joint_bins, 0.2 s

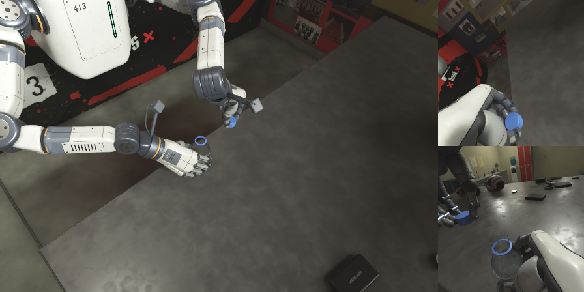R joints 52 36 -72 95 -125 30 -113, 491 38 76, -10 73 -68, 99 13 -1, 46, tips 16 15 124, 21 76 125, 3 77 125, -13 72 122, -28 72 109. L joints 99 5 -107 52 87 -115 146, 514 128 175, 0 1 -100, 26 -97 -1, 24, tips 14 -27 124, 22 -65 126, 3 -66 125, -12 -60 122, -28 -61 109. Torso joints 737. Camera 853 -321 757, -40 48 -78, 70 71 8

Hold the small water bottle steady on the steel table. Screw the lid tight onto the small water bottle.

128 117 124 128 125 130 126 84 127 129 128 128 128 128 128 128 128 128 128 128 128 128 128 139 116 104 124 179 128 169 24 128 128 128 128 128 128 128 128 128 128 128 128 128 128 128 127
